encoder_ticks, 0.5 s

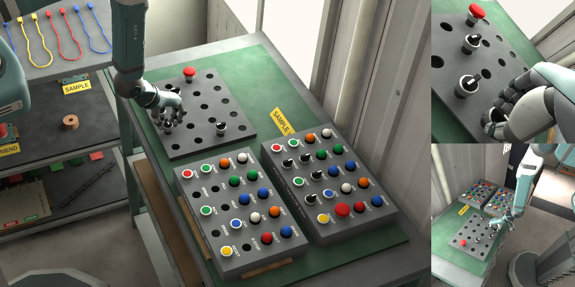R joints 2 74 111 -42 0, 515 1 64, 0 0 -100, 100 -3 0, 24, tips 15 26 125, 21 64 126, 4 64 126. Torso joints 939. Camera -113 -1072 1276, 41 56 -72, 82 -58 2
2068,2890,3313,1569,2047,24,15,26,125,21,64,126,4,64,126,939

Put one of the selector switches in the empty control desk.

2077,2815,3377,1581,2046,7,16,38,122,21,57,124,4,61,124,939
